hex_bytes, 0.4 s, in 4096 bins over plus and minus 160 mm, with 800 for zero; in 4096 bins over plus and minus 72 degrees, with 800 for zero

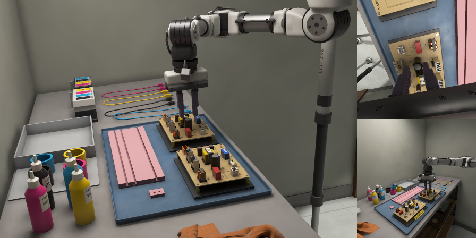R 0 400 1098, 0 100 0, -97 0 -23, 27. Base. Camera 490, -3 36 93, 100 7 0

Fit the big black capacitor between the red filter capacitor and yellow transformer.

8DA72B4387FB7FF802640800800800
